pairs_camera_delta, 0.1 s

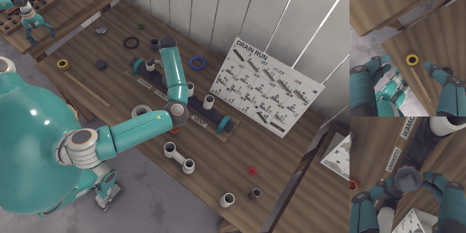R -29 -186 1213, -1 44 90, 12 -89 44, 64, tips 0 -41 145, 12 40 146, -12 40 146. L -648 -385 1243, 0 45 89, 93 -33 17, 71, tips 0 45 145, 12 -44 146, -12 -44 147. Base. Camera 1101, 1 -45 -89

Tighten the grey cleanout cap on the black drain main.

R: position x=+1 y=+0 z=+0 rotation rx=+0.2 ry=-12.2 rz=-24.1 grip=+1 thumb thumb_x=+0 thumb_y=-1 thumb_z=+0 index index_x=+0 index_y=+0 index_z=+0 middle middle_x=+0 middle_y=+0 middle_z=+0 | L: position x=+0 y=+0 z=+0 grip=+1 thumb thumb_x=+0 thumb_y=+0 thumb_z=+0 index index_x=+0 index_y=+0 index_z=+0 middle middle_x=+0 middle_y=+0 middle_z=+0
